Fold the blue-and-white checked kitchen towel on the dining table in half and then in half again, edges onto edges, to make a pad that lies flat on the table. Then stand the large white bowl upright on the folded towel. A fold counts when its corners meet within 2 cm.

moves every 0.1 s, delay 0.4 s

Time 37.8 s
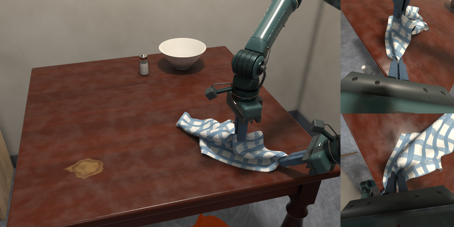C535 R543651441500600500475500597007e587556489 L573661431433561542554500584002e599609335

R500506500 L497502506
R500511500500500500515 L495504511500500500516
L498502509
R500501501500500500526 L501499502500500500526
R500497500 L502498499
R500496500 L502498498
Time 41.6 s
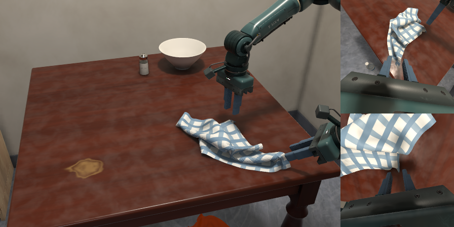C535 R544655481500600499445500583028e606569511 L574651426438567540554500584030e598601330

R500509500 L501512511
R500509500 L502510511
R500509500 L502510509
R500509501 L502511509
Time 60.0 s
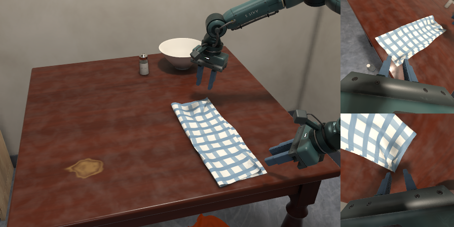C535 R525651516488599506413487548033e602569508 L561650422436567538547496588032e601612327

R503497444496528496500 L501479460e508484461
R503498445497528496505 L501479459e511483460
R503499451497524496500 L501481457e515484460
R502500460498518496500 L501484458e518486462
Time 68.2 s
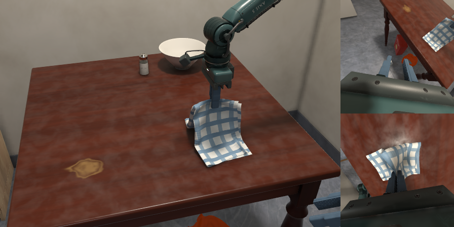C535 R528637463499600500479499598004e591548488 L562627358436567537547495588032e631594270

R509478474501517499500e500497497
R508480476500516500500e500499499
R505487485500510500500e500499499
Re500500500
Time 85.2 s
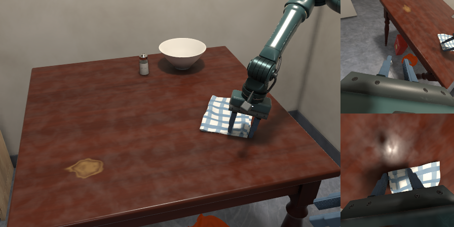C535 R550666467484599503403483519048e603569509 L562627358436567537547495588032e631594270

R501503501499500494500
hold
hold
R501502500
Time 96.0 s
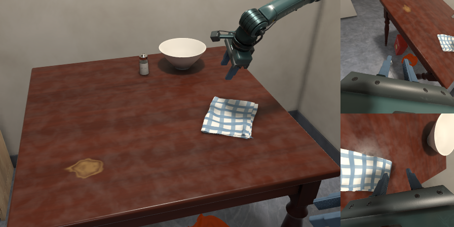C535 R541635517476586545482451585048e621566517 L562627358436567537547495588032e631594270

R480505543512495501500e490516500
R484513534507497501500e486514498
R488518526503499501500e486512497
R493513514
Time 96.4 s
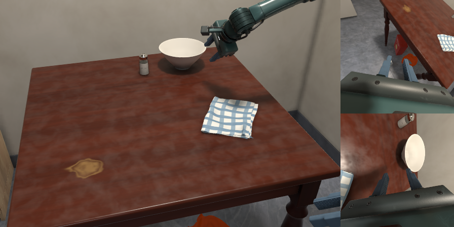C535 R530631544465570562471428563048e620566517 L562627358436567537547495588032e631594270

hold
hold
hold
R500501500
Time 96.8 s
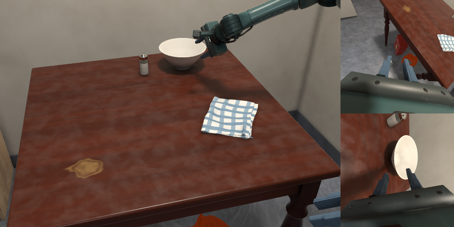C535 R524636557462564567468423555048e615572516 L562626358436567537547495588032e631594270

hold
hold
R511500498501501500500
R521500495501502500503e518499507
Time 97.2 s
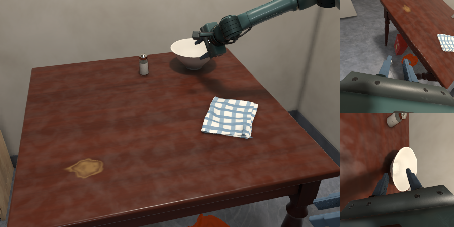C535 R524636557461563567469423555048e614572516 L562627358436567537547495588032e631594270

R524501494500502500500
R524500496501502500500
R517501498500502500500
hold
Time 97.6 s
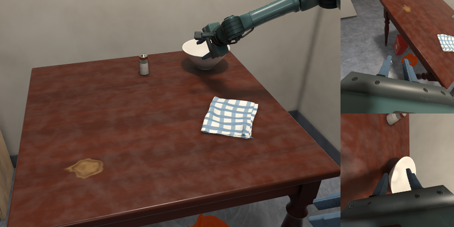C535 R527637557462563568469422555048e616573517 L562627358436567537547495588032e631594270

hold
R500500501
hold
hold
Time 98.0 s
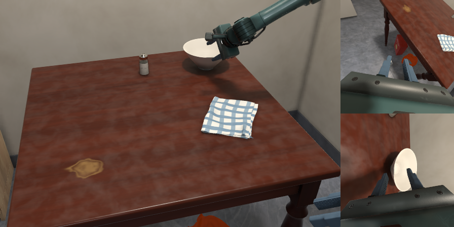C535 R536636556464563569472422556051e621566517 L562627358436567537547495588032e631594270

hold
R510505504500502500500
R519510507500504499500
R520511508500504500500
R517512506500503500500
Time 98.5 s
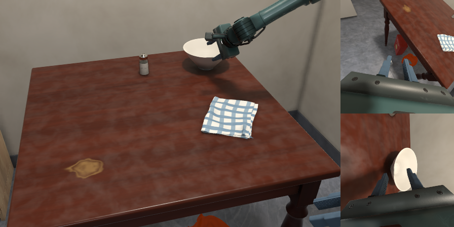C535 R536636556464563569471422556051e621566517 L562627358436567537547495588032e631594270

R511508504
hold
R500500500
hold
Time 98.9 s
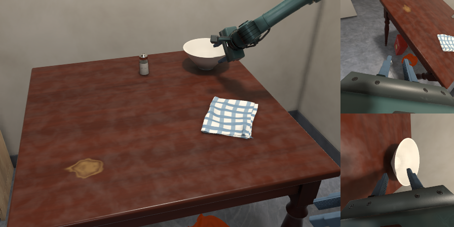C535 R544641559468563571474422557051e622563517 L562627358436567537547495588032e631594270

R499502501
R497507505
R494513510500501500500
R494515513
R494514513
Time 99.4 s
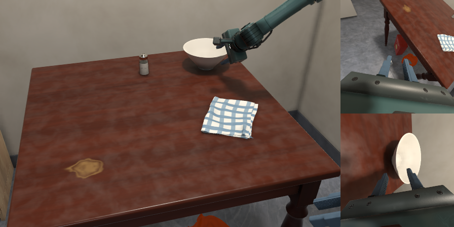C535 R545642560468563571474422557051e622564517 L562627358436567537547495588032e631594270

R493511513
R494511512
R497507507
hold
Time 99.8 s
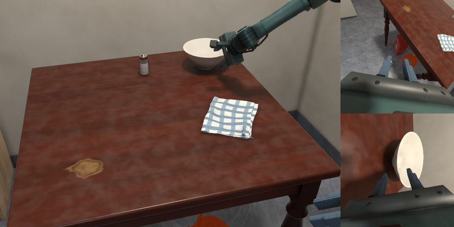C535 R543647565469563571475422558051e621572519 L562627358436567537547495588032e631594270

R500499500
R500500500500500500460
R500500500500500500460
R500500500500500500460
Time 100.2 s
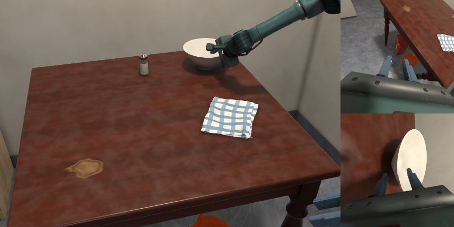C535 R541651568469563571475422558051e621578520 L562627358436567537547495588032e631594270

R500500500500500500460
R500500500500500500467
hold
hold
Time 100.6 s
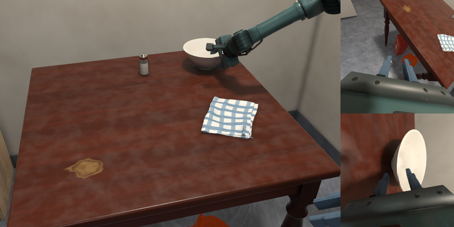C535 R541651568469563571475422557038e621578520 L562627358436567537547495588032e631594270

hold
R500499501
hold
hold
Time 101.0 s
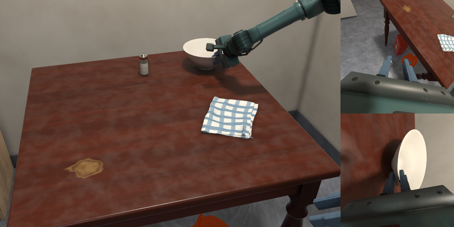C535 R541651568469563571474422558014e621578520 L562627358436567537547495588032e631594270

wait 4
R500498501
hold
hold
hold
R501489496501500501500
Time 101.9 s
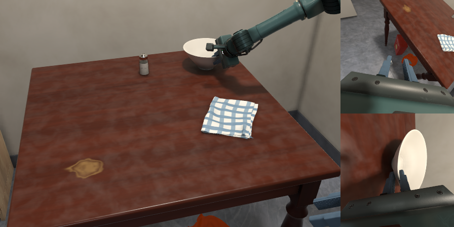C535 R541651568469563571474423558014e621578520 L562627358436567537547495588032e631594270

R503480493
R503474489
R505477484
R505481476502499501500
R506484467
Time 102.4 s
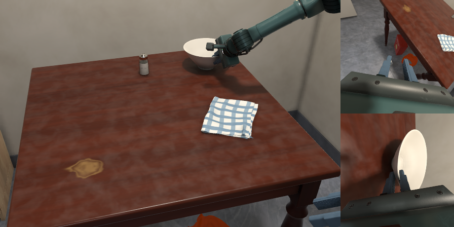C535 R541650568469564570474423559014e621576519 L562627358436567537547496588032e631594270

R506488460
R506490456
R506491453
R506491454
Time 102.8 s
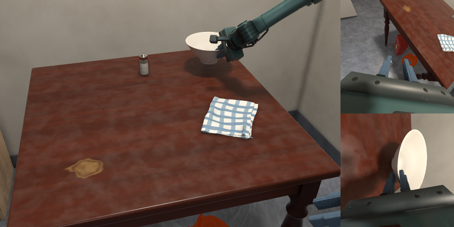C535 R543641561469563571475423558014e622564517 L562627358436567537547496588032e631594270

R506492453
R506494453
R506496451e489517501
R506498450e485525501
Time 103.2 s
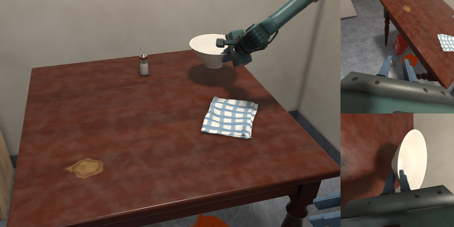C535 R546637542469563571475423558014e623559516 L562627358436567537547495588032e631594270

R505499455501500501500e482524499
R505499459e473499487
R505500457501500501500e463477474
R504500451502500501500e457476467
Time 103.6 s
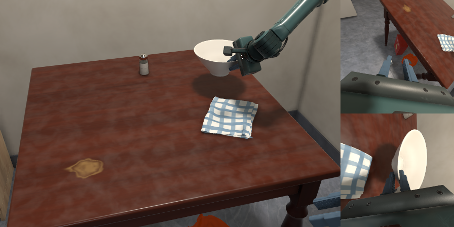C535 R548635520469563571475423558014e620563516 L562627358436567537547496588032e631594270

R504503452
R504505455
R504507465
R503511474 L500500500
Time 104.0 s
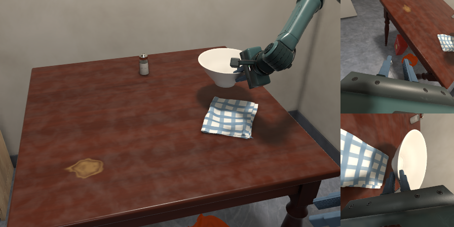C535 R550636500469563571475423558014e609563511 L562627358436567537547496588032e631594270

R501515482
R501517487
R501512492
hold
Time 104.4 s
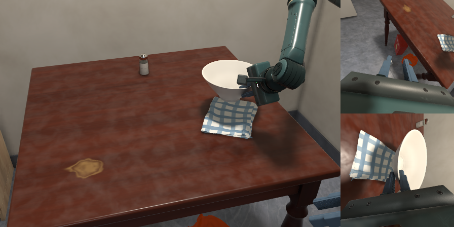C535 R552639480468563571475422558014e593558497 L562627358436567537547495588032e631594270

R500499500
hold
hold
R500499501503500500500
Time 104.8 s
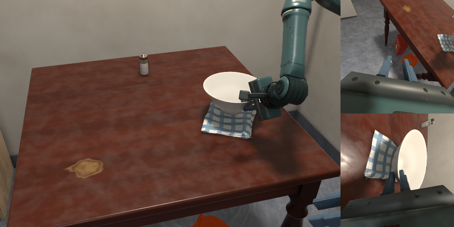C535 R552646474468563571475423558014e586560490 L562627358436567537547495588032e631594271

R500501501504501500500
R500503501
R499503500
R500503500
R500504500
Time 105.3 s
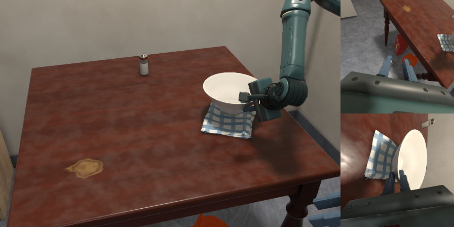C535 R552647474469563571474422557014e585561489 L562627358436567537547495588032e631594271

R500504500
R500504500
R500504500
R501504500
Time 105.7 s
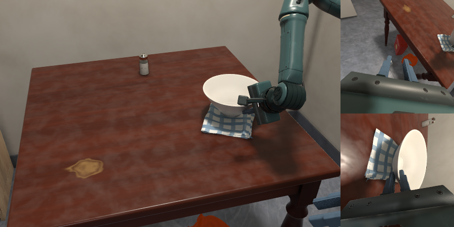C535 R552649474469562572475422557014e584562488 L562627358436567537547495588032e631594271

R501504500
R500503500
R500503500
R500504500e498506501
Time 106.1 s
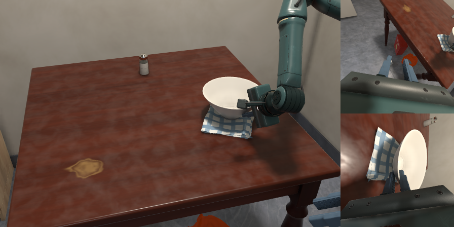C535 R552652475469562572475422557014e583563487 L562627358436567537547495588032e631594271

R500498500e500499500
hold
hold
hold
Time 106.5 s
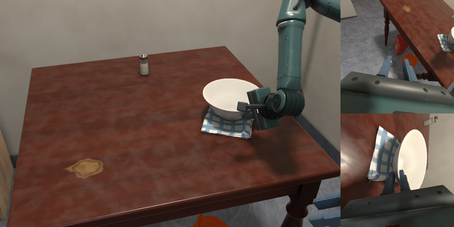C535 R552653474469561573475421556014e582564486 L562627358436567537547495588032e631594271

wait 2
R500499499500500500515
R500499499500500500528
R501499498
R501499498501500500532
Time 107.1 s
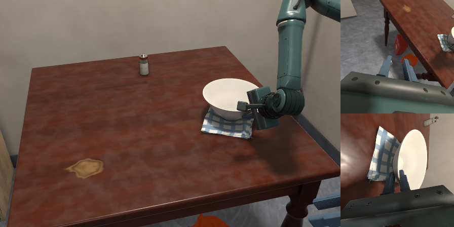C535 R552653475469562572475421557014e582564486 L562627358436567537547495588032e631594271

R501499499
R501499499
R501499498
R501497497
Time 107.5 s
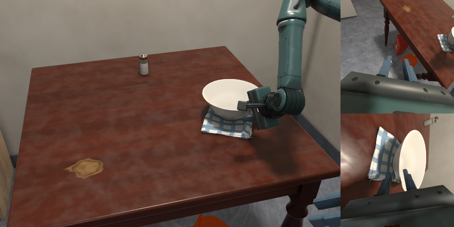C535 R552653474469562572475422557037e582564486 L562627358436567537547495588032e631594271

R504492492
R506488486
R507486483
R507485484
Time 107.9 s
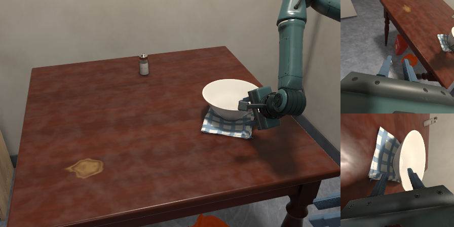C535 R553652473469562572475421556055e582564486 L562627358436567537547495588032e631594271

R507483485
R506480486
R506475487
R506471488
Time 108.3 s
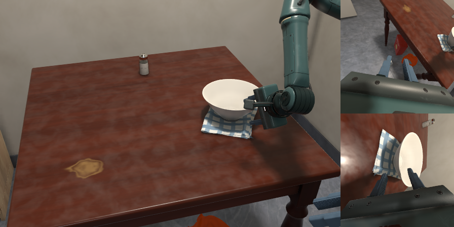C535 R555647467469562572475421556055e581561483 L562627358436567537547495588032e631594271

R505468490
R504468491500499500500e510486503
R502479495
R501494499
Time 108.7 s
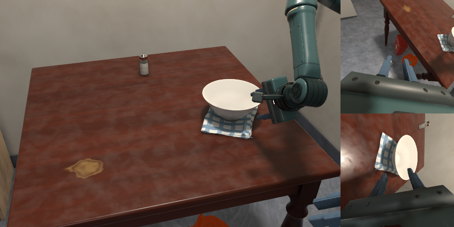C535 R558637461469562572475421557055e582556480 L562627358436567537547495588032e631594271

hold
hold
hold
hold
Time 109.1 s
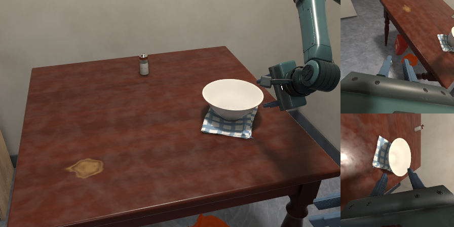C535 R559626458468562572475422557055e586550481 L562627358436567537547495588032e631594271

R499501500
hold
hold
hold
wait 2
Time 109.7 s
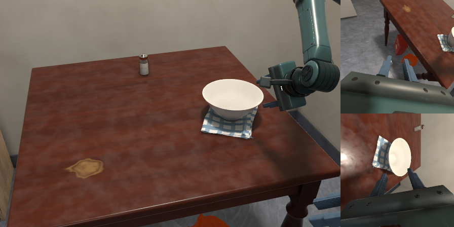C535 R559626458468562572475421556055e586550481 L562627358436567537547495588032e631594271

hold
hold
hold
hold
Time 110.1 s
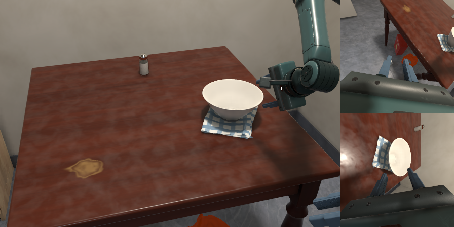C535 R559626458468562572475421556055e585550481 L562627358436567537547495588032e631594271

hold
hold
hold
hold
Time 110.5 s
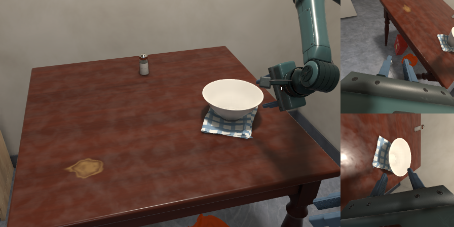C535 R559626458468562572475421556055e585550481 L562627358436567537547495588032e631594271

done
